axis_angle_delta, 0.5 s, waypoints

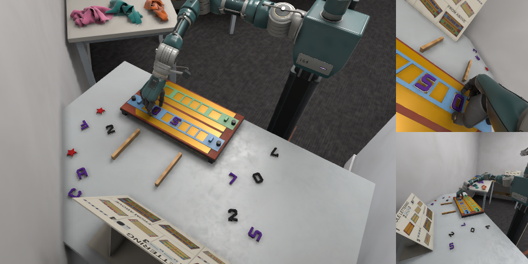R 509 -454 20, 0 0 -100, 100 -3 0, 32, tips 15 14 125, 15 79 126, 6 43 74, -10 41 65, -21 40 59. Base. Camera 1106 47 886, -54 -27 -79, -52 85 6

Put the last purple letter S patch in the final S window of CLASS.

position: -0.1 0.0 4.0; rotation: -0.58 -0.38 0.72 0.2; gripper: 3.1; thumb: 0.0 0.1 0.0; index: 0.0 0.0 0.0; middle: 0.0 0.0 0.0; ring: 0.0 -0.1 0.0; little: 0.0 -0.1 0.1
base: 0.0 0.0 0.0
